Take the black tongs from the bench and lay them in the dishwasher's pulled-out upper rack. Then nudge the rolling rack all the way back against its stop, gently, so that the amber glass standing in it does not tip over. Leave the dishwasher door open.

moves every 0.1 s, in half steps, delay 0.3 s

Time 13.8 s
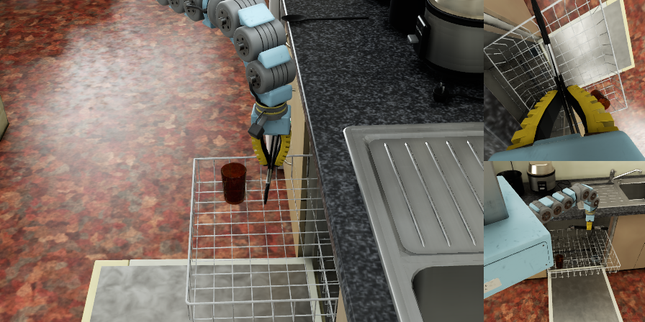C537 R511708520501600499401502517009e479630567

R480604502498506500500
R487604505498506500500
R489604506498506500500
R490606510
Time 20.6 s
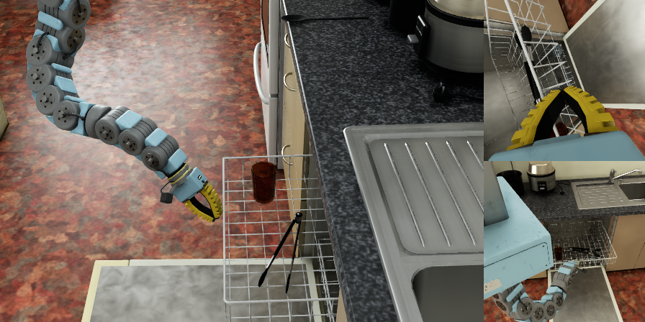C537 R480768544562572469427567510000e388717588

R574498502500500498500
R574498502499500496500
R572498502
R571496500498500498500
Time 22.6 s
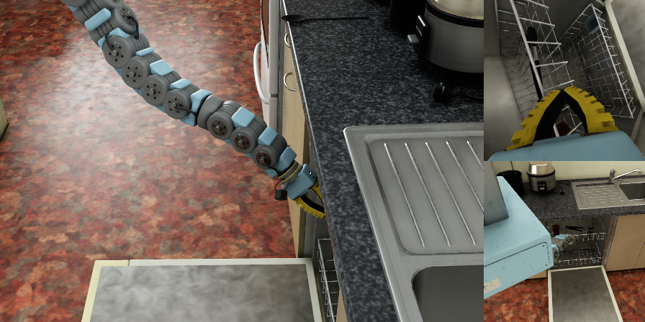C537 R551767546567566466432573507000e459708591

R535498499
hold
hold
R541496500
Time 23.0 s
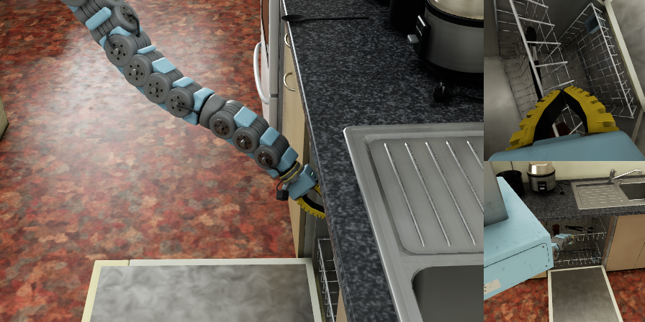C537 R551767546567567467431572507000e461706591

R545496499
R551494500
R555494501
R555494501
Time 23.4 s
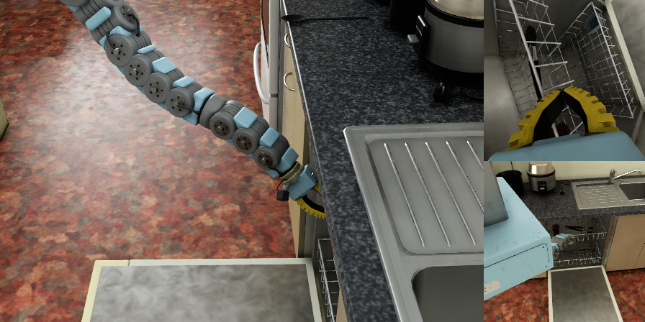C537 R552768545567567467431572507000e462706591

hold
hold
R535492499
R510490500498502498540
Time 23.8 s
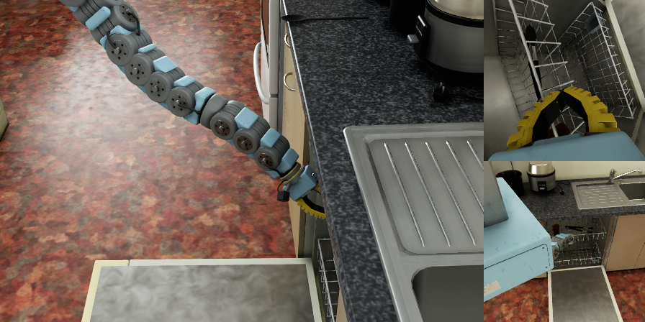C537 R552768545567567467431572507000e463705591

R481486498498504500540
R451482497500502500540
R424480494500502500540
R409484495500500500540
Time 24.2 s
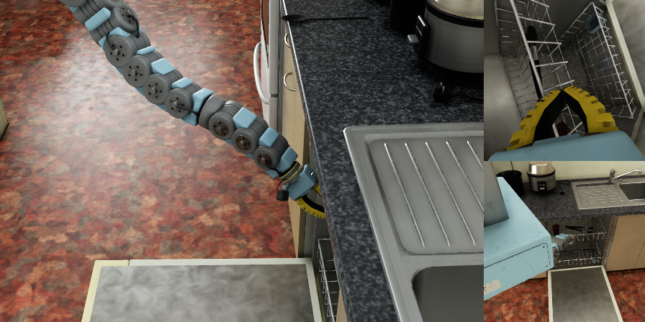C537 R551767546567566466432573506003e457709591

R414478498500500500540
R418474496500500500526
R431478499
R447486498
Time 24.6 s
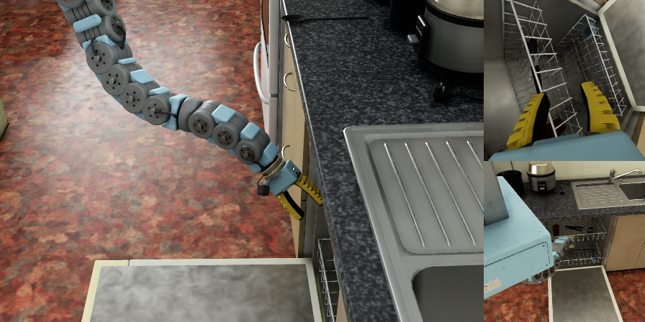C537 R537763545567566466432573507066e442713589

R473490499
R489498498
hold
hold
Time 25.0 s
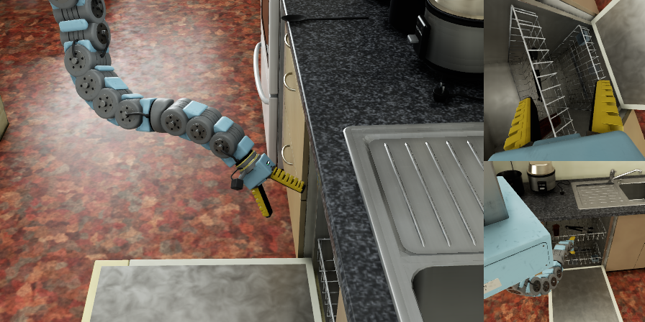C537 R522757545567566465432573507092e425715587

hold
hold
hold
hold
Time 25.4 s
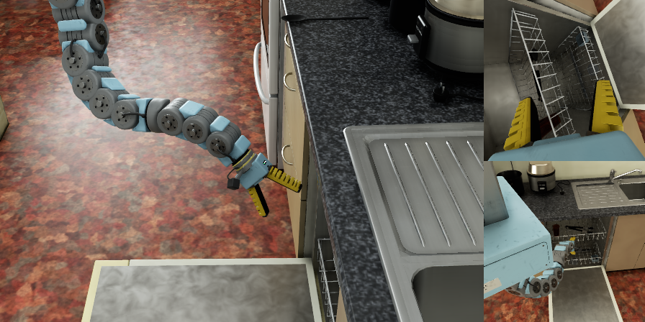C537 R521757545567566466432573507092e424715587

hold
hold
hold
hold
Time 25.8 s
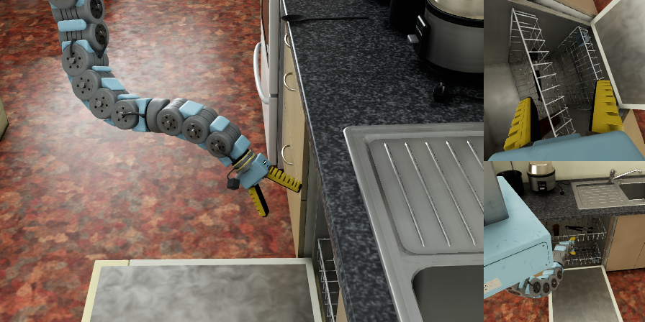C537 R521757545567566466432573507092e424715587

hold
hold
hold
hold
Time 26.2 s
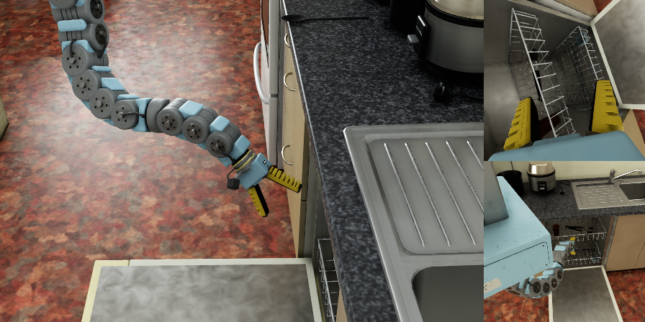C537 R521757545567566466432573507092e424715587

done
